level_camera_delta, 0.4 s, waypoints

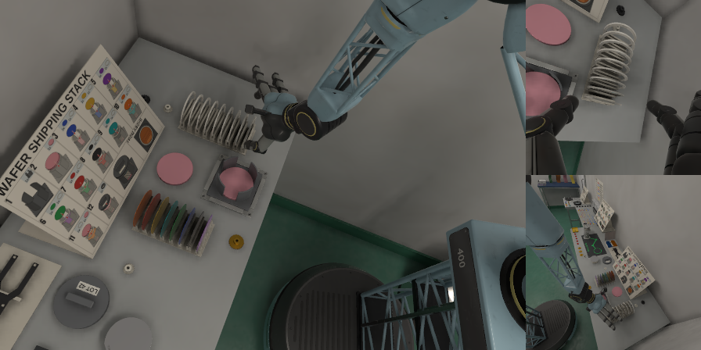R 141 848 581, -35 82 46, 11 -45 89, 112, tips 0 -69 176, 30 123 158, 0 66 178, -30 124 158. Camera 1008, 17 88 44, 98 -19 0

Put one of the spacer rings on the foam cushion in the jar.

R508506521469513544501t500500500i500502499m500500500r500502499
